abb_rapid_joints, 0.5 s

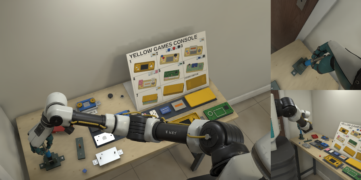R joints 36 35 75 53 -83 -36, 562 -431 938, 0 0 -100, 87 50 0, 9, tips 15 35 124, 24 60 125, 6 58 126, -10 40 63, -21 39 57. Torso joints 381. Base. Camera 361 111 1993, -16 -57 -80, -97 22 4
MoveAbsJ [36.1,35.0,74.9,52.6,-82.7,-36.1], vmax, fine, tool0;
g_MoveTo 8.6;
Set_thumb [15.1,35.3,123.9];
Set_index [24.2,59.9,125.2];
Set_middle [6.3,57.9,125.8];
Set_ring [-10.1,39.8,63.2];
Set_little [-20.9,39.4,56.6];
Set_torso [380.6];
Set_base [0.0,0.0,0.0];

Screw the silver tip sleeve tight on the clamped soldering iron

MoveAbsJ [29.4,22.6,86.2,5.5,-81.6,25.5], vmax, fine, tool0;
g_MoveTo 0.0;
Set_thumb [16.7,49.3,119.1];
Set_index [22.8,52.6,122.6];
Set_middle [5.9,48.6,121.4];
Set_ring [-10.0,40.3,58.2];
Set_little [-21.0,40.5,53.9];
